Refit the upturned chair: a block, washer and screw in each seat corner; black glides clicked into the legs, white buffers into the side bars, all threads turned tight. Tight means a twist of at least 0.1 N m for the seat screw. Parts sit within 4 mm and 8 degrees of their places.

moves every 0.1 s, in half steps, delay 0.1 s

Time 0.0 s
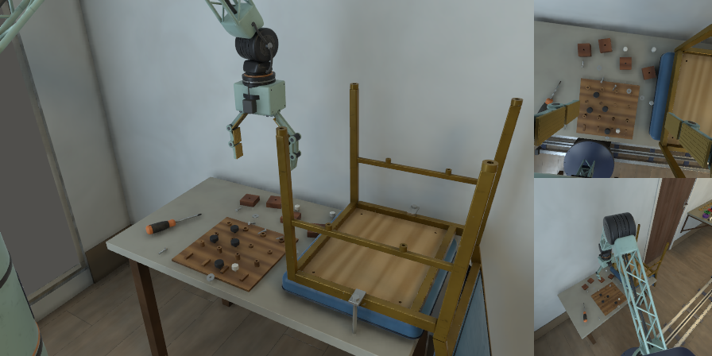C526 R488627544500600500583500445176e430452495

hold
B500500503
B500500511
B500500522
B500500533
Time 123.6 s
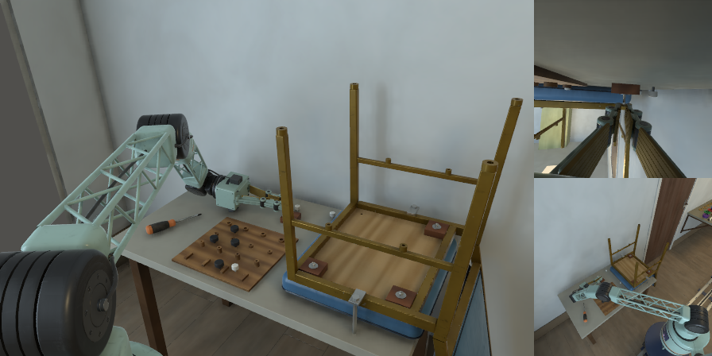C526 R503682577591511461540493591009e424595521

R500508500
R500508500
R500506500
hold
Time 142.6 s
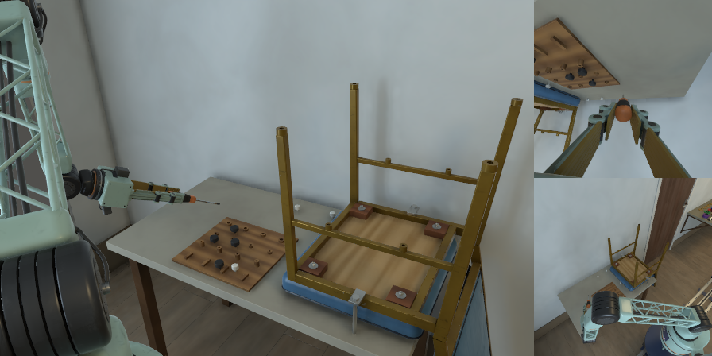C526 R414659563574548548448495585032e367506488

R570440493482506533500
R577438492480506535500
R581438491480506535500
R582444492482506533500
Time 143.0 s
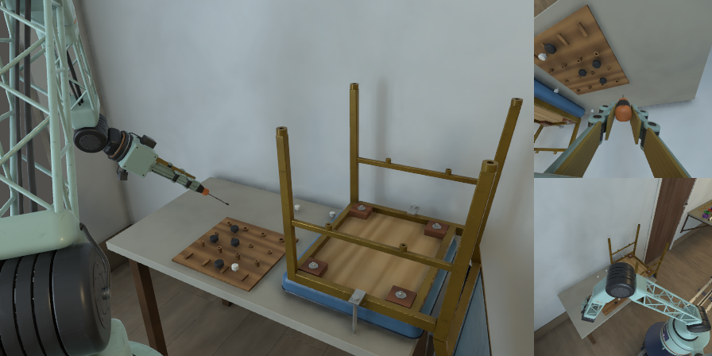C526 R430646562561570537452495588032e391482477

R584450493485506531500
R585456492488504525500
R585460489488504522500
R590464488489504521500
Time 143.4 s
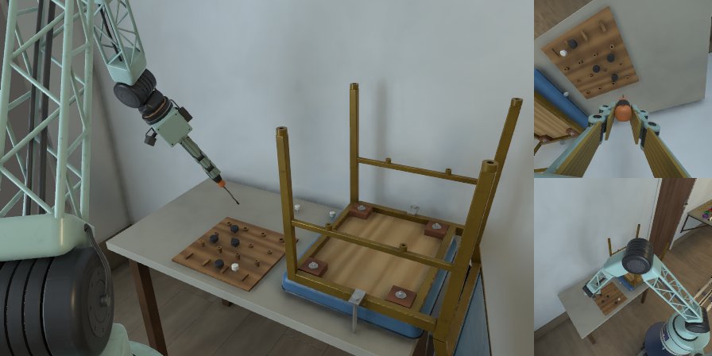C526 R448635560544586526456495590032e415467467

R594468487491504519500
R602470487491504519500
R610472486491502519500
R615476483492502518500
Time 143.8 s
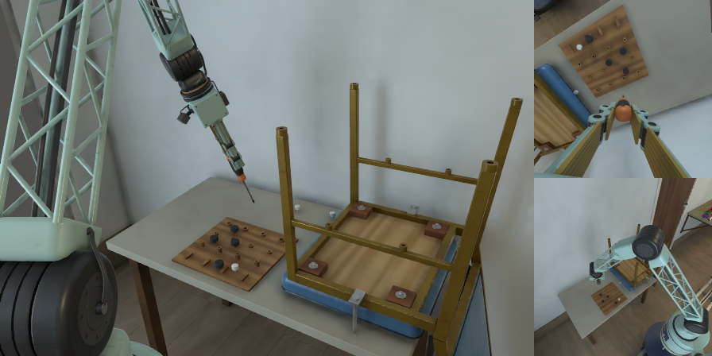C526 R468627557530594518460495591032e434463461

R621478481494502517500
R622482482495502515500
R622488482495502513500
R622492482498502510500
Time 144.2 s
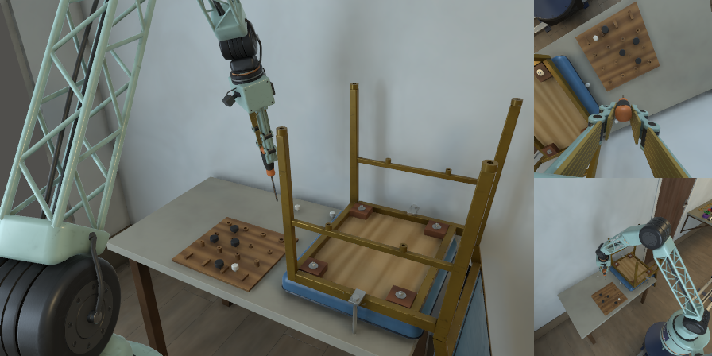C526 R494622553515598512462495592032e454463457

R624492481500502508500
R624494481501502507500
R624498481500502506500
R624500481501502504500
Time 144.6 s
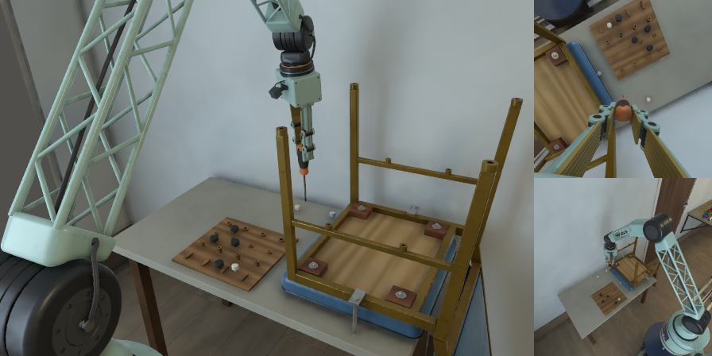C526 R521621549506599511464492593032e472468455

R624504481501502504500
R620506482504502504500
R612506483
R585504486503500500500
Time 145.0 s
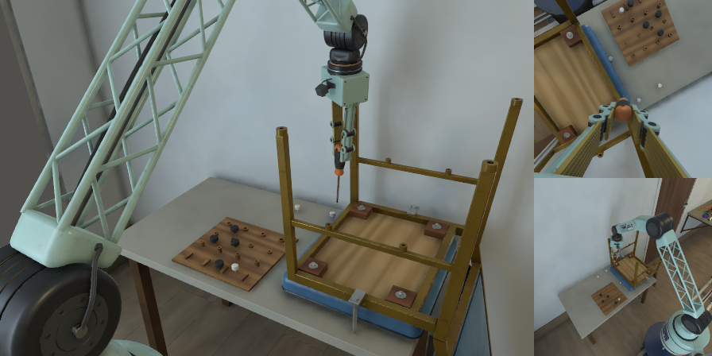C526 R548621545500599511465490593032e490475454

R556504492503500500500
R527502497
R507500499
hold
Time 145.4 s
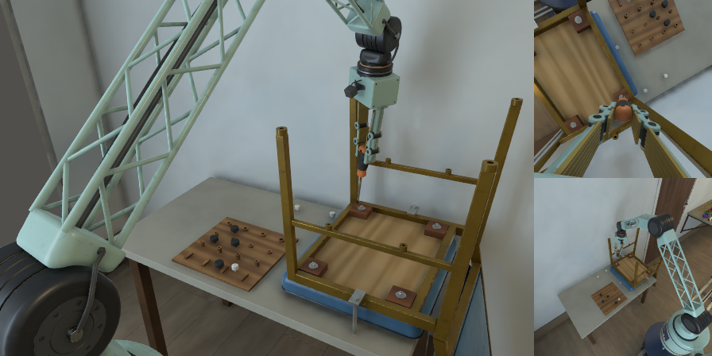C526 R562622543498599513465487593032e498480452

hold
hold
hold
R514504503
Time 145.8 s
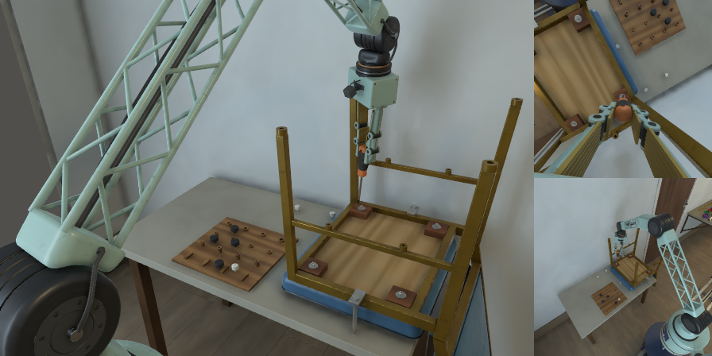C526 R562622543499599513465488593032e498480452

R525508507500500503500
R520512506
R506512503
R499510501
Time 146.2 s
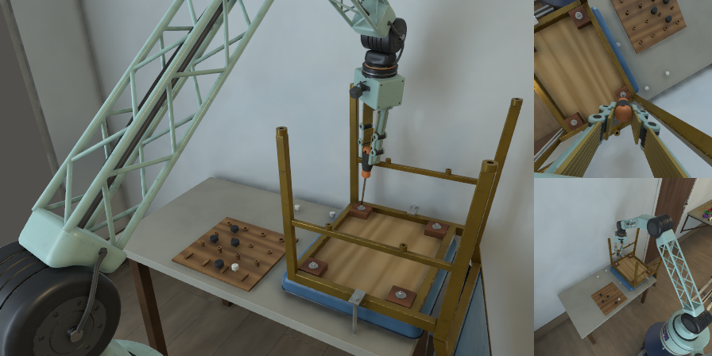C526 R565624544497599512465488593032e501483454

R500510500
R500508500
R499510499500504500500
R499510499500526503500
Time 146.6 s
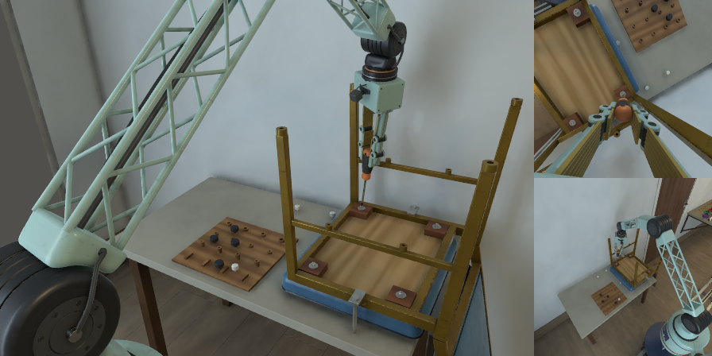C526 R565625544498599513465487593032e501483454

R500510497497550506500
R500510497497566508500
R499510496497574508500
R497510497497578508500
